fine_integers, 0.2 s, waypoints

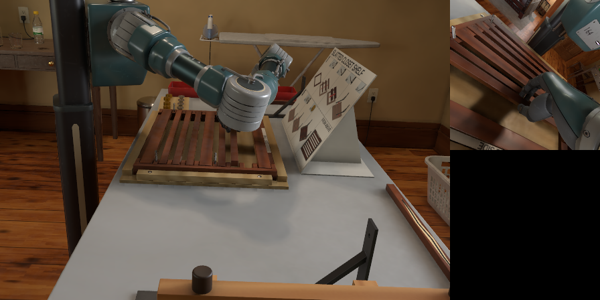R 331 -171 59, 0 1 -100, -94 34 0, 13, tips 15 34 124, 23 62 125, 6 61 125, -10 42 56, -22 42 51. Base. Camera -125 -1251 464, 34 86 -38, 93 -35 5
33059,-17116,5940,-17991,25616,143,1254,1500,3411,12377,2310,6182,12505,637,6149,12457,-1044,4205,5612,-2187,4151,5112,0,0,0

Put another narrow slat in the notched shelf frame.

32936,-17392,5296,-17835,25716,113,0,1645,5546,11567,2206,5088,12087,569,5046,11952,-1067,4204,5599,-2142,4135,5150,-60,-51,-2
